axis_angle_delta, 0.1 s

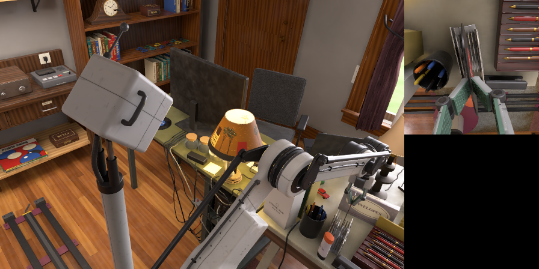R 834 -7 238, 1 -4 -100, 32 -95 4, 2. Base. Camera -170 -323 1096, 51 66 -56, 81 -58 5

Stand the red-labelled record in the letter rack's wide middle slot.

position: 0.0 0.7 -3.6; rotation: -0.97 -0.26 0.00 1.5; gripper: 0.0
